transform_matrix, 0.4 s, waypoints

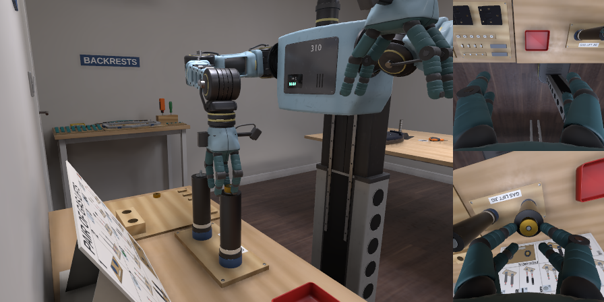R 437 74 198, -1 0 -100, 21 98 0, 34, tips 18 -25 131, 19 25 131, -19 25 131, -19 -25 131. L 321 372 412, 0 0 -100, 0 -100 0, 112, tips 19 66 131, 19 -66 131, -19 -66 131, -19 66 131. Base. Camera 758 632 416, -50 -84 -21, -86 51 0
right matrix: -0.977 0.213 -0.007 0.437 0.213 0.977 0.000 0.074 0.006 -0.002 -1.000 0.198; gripper: 0.034; thumb: 0.018 -0.025 0.131; index: 0.019 0.025 0.131; middle: -0.019 0.025 0.131; ring: -0.019 -0.025 0.131
left matrix: 1.000 -0.001 -0.002 0.321 -0.001 -1.000 -0.001 0.372 -0.002 0.001 -1.000 0.412; gripper: 0.112; thumb: 0.019 0.066 0.131; index: 0.019 -0.066 0.131; middle: -0.019 -0.066 0.131; ring: -0.019 0.066 0.131
base: 0.000 0.000 0.000

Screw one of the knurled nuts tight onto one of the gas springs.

right matrix: -0.648 -0.761 -0.003 0.431 -0.761 0.648 -0.001 0.092 0.003 0.002 -1.000 0.198; gripper: 0.033; thumb: 0.019 -0.025 0.131
